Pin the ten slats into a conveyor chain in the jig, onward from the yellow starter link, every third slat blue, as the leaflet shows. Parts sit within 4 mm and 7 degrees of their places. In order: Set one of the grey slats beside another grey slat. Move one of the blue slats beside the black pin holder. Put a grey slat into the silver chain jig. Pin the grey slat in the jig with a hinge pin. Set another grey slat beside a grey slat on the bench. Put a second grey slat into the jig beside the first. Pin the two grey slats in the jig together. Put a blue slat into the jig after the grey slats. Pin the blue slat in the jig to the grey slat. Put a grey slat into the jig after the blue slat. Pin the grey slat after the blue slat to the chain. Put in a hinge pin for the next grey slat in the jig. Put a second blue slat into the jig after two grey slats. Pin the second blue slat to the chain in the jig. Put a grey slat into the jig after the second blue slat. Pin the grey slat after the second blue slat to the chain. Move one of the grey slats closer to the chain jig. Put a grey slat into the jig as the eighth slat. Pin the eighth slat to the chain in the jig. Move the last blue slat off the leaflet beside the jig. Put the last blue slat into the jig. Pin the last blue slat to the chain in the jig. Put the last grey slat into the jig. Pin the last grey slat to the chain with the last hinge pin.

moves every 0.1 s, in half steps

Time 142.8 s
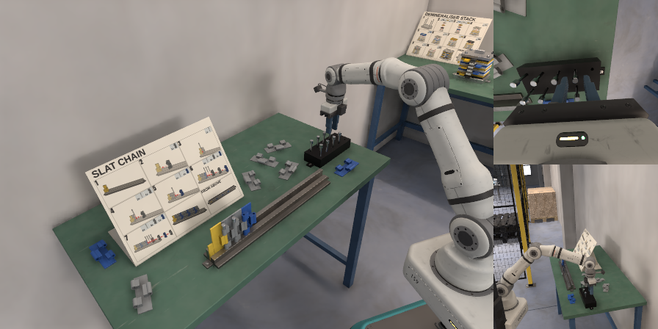C536 R578672547500600500573501568030e616592466

R500500500500500500470
hold
hold
hold
hold
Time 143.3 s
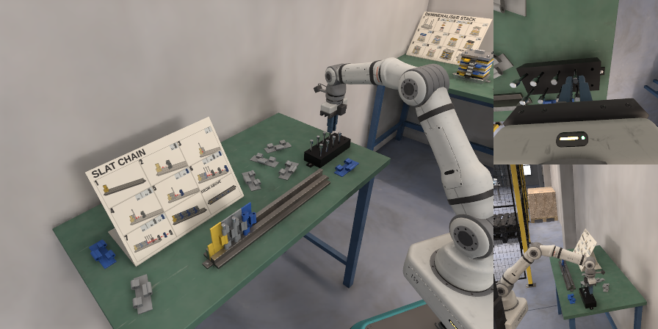C536 R578672547500600500573501568011e616592466

hold
hold
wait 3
R500480500
R500460500
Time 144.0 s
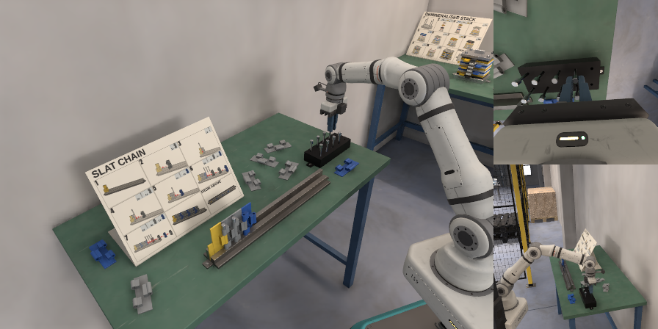C536 R578670547500600500573501568011e616591465

R501444498
R500438500
R500426500
R500414500
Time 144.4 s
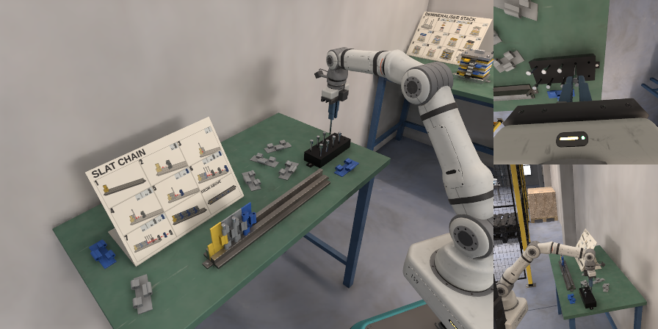C536 R578655547500600500573501568011e617590464

R500394500
R500380500
R497374495
R490382483
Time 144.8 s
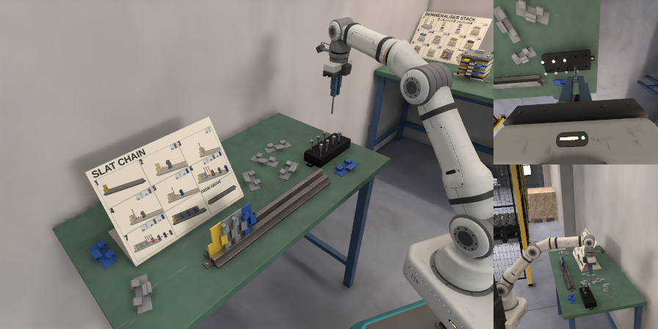C536 R578630547499600500573501568011e617590464

R466414449
R442450416
R427472395
R425484393
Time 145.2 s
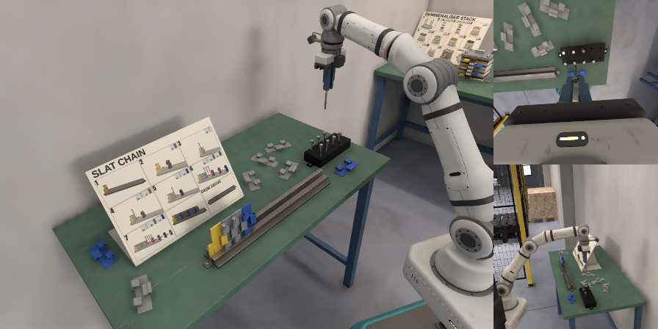C536 R568620531500600500573500568011e614584454

R427490395
R425494393
R425494393
R425496393
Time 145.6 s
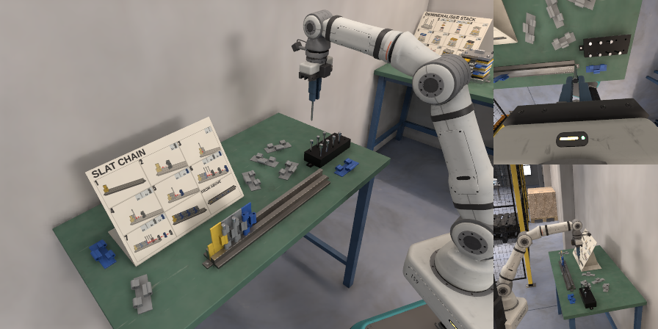C536 R551618506500600500573500568011e612577440

R425498393
R425498393
R425500393
R427500393
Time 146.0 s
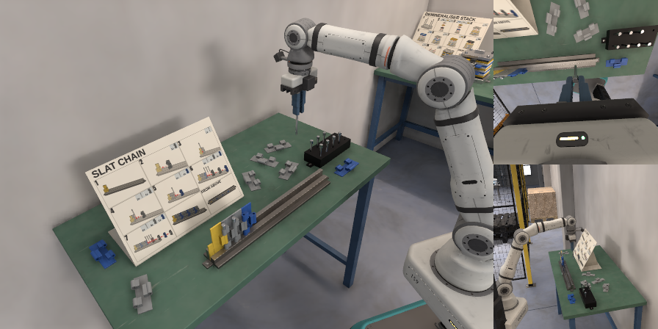C536 R535618483500600500573500568011e610574430

R427502393
R425504393
R425506393
R425508393
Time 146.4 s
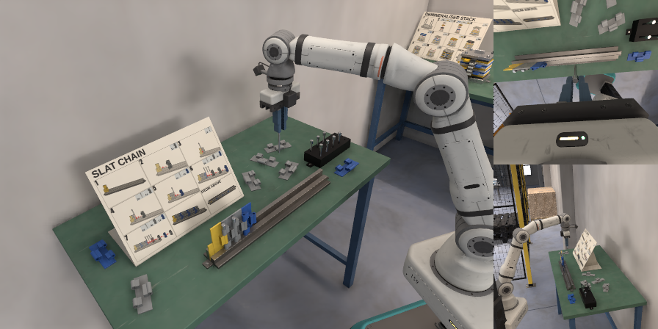C536 R520619460500600500573500568011e604575423

R427510393
R427516393
R429526396
R431536403
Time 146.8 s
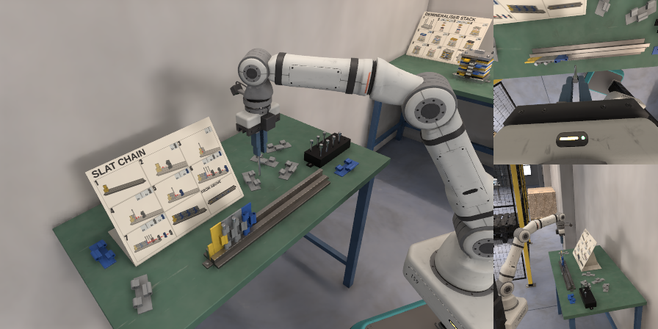C536 R505624437500600500573500568011e595578416

R441552418
R451562437499502502500
R466556464
R479542486
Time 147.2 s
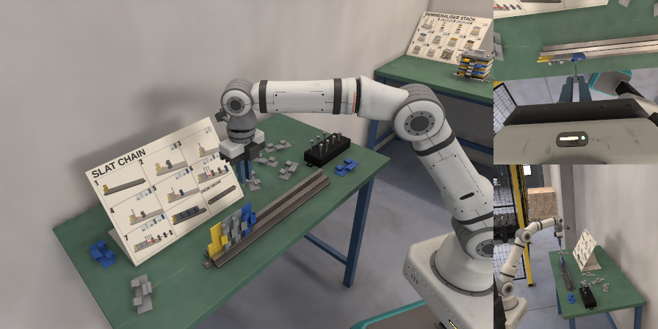C536 R495635426500600500574500568011e588582412

R489530501
R493520504
hold
R499502502
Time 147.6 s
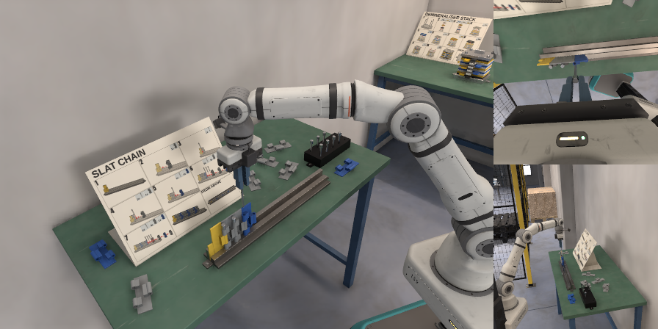C536 R494639426500600500574500568011e586584412

hold
hold
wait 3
R497518497501498496500
R493534494502498494500
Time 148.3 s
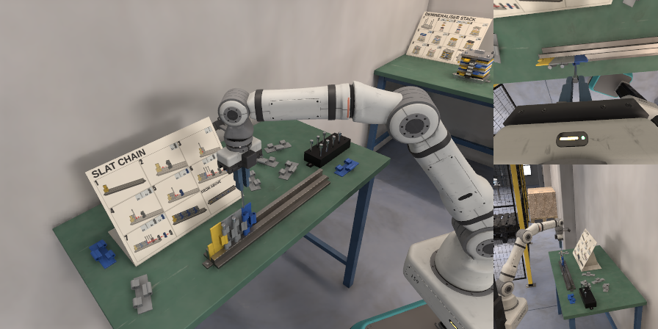C536 R494641426501600500573499568011e585584412

R493538494
R499528498
R502520501
R502522501
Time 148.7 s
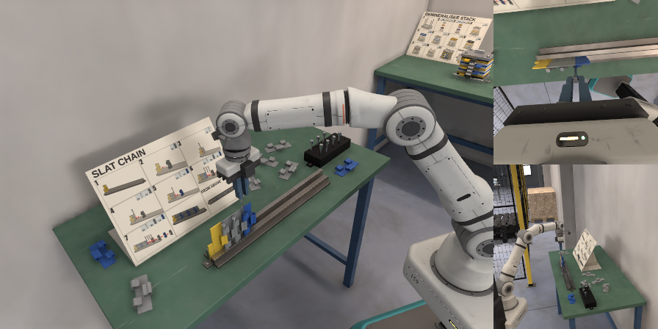C536 R493648425502600501573498568011e584585412

R500528500
R502534501
R502542501
R501546502
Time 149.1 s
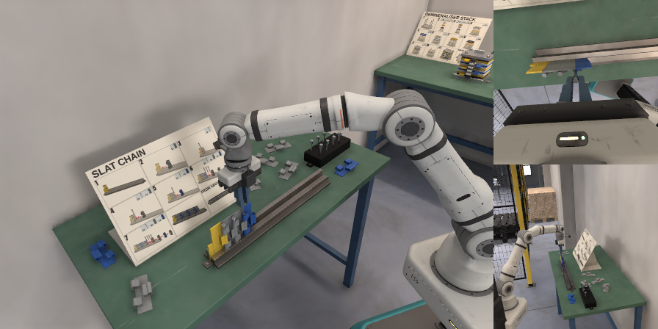C536 R493654425502600501573498568011e583586412

R501546502
R504544501
R502534501
R502524501
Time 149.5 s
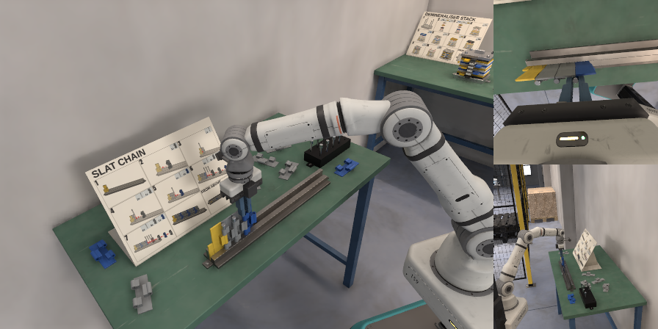C536 R494664426502600501573498568011e582586412

R502512501
hold
R501500502
R501500502
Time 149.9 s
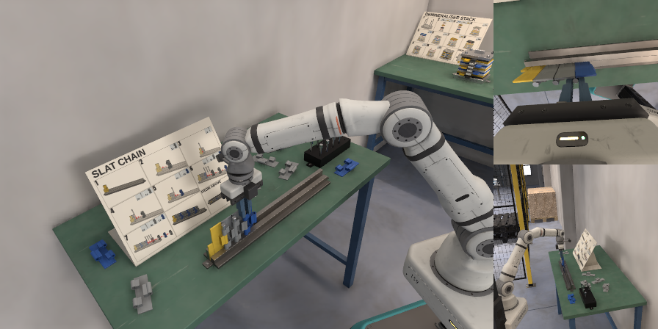C536 R494665426502600501573498568011e582586412

R501502502
R501506502
hold
hold
R502502501501500498512
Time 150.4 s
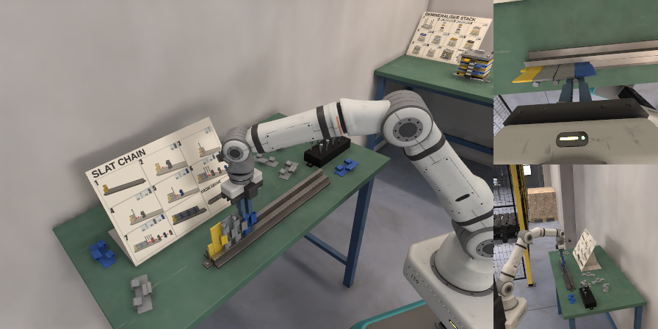C536 R494665426502600501573499568011e583586412

R502500501
hold
hold
R500498500
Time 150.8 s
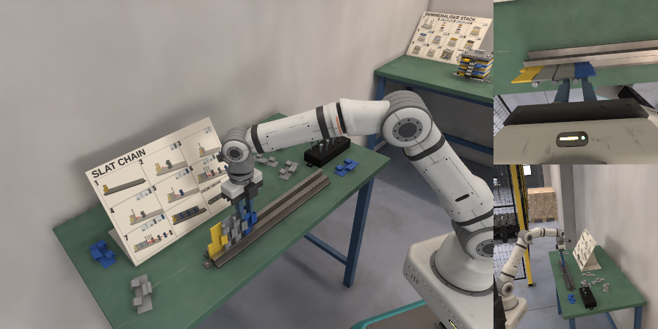C536 R494665426502600501573498568023e583586412

hold
hold
hold
R498486499
R497474497
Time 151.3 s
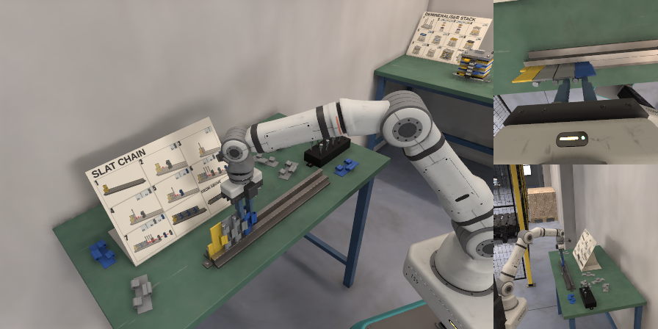C536 R494665426502600501573498568023e583586412

R497472497
R497480497
R498488499
R500496500
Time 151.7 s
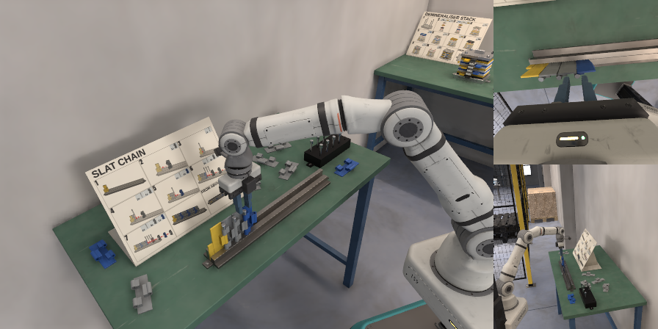C536 R493660425502600501573498568023e583586412

hold
hold
hold
R503480505498502499500
R506464516496508501513
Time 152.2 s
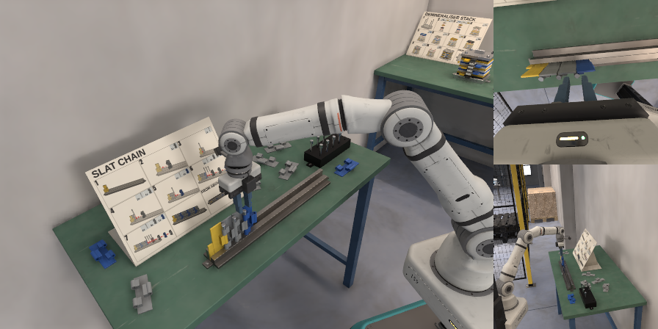C536 R493658426503600500573498568023e583586412

R519470551491518502500
R535490586487530503500
R543504609484540504500
R545510616482546505500
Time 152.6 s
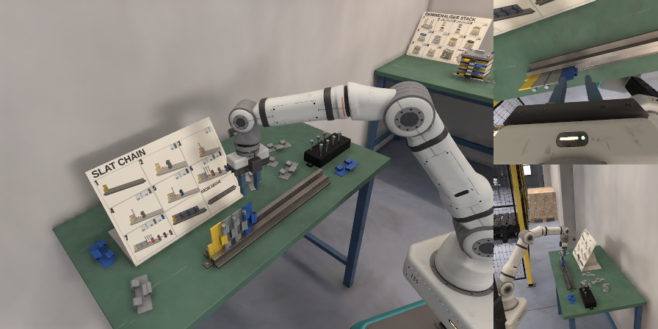C536 R499655442499600491586505552036e588584420

R545514618480550505500
R544516620478552506500
R544516620478552506500
R542516619478554506500
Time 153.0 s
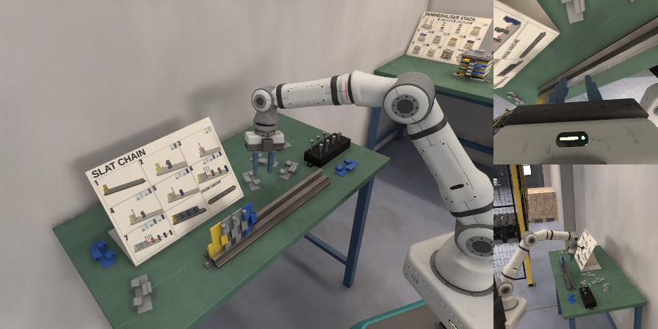C536 R509658467489597477598514515036e593584434

R542518619478556506500
R542518619478558506500
R542518619478558506500
R540520619478556506500
